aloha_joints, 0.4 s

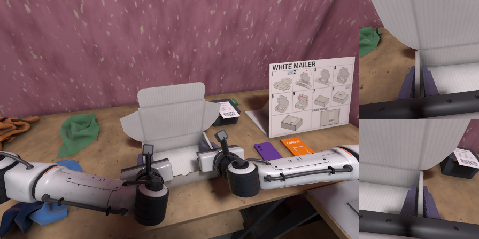R joints 72 46 -105 127 3 -75 95, 522 -147 26, 84 7 -53, 10 -99 3, 16. L joints 70 19 -103 119 12 -107 110, 487 80 26, 82 18 -54, 20 -98 -3, 17. Torso joints 295. Base. Head -6 40. Camera 152 -9 474, 76 -8 -65, -11 -99 0
[1.223, 0.335, -1.802, 2.076, 0.205, -1.875, 1.912, 0.14, 1.257, 0.805, -1.828, 2.213, 0.054, -1.315, 1.659, 0.12, 0.295, 0.000, 0.000, 0.000, -0.108, 0.704]

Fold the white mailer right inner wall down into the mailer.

[1.215, 0.326, -1.828, 2.063, 0.178, -1.889, 1.925, 0.14, 1.232, 0.791, -1.839, 2.199, 0.008, -1.346, 1.682, 0.14, 0.293, 0.000, 0.000, 0.000, -0.110, 0.704]
